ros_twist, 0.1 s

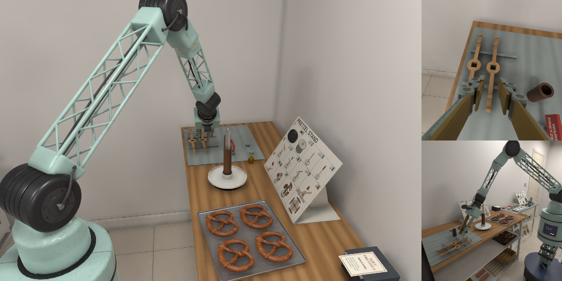R 849 -495 92, 60 0 -80, -1 -100 0, 32. Base. Camera -647 -336 862, 88 -11 -47, -14 -99 -2

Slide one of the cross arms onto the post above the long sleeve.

twist: {linear: {x: 0.075, y: -0.005, z: -0.097}, angular: {x: 0.00, y: 0.00, z: 0.00}}
gripper: {position: 0.032}
cmd_vel: {linear: {x: 0.000, y: 0.000}, angular: {z: 0.00}}
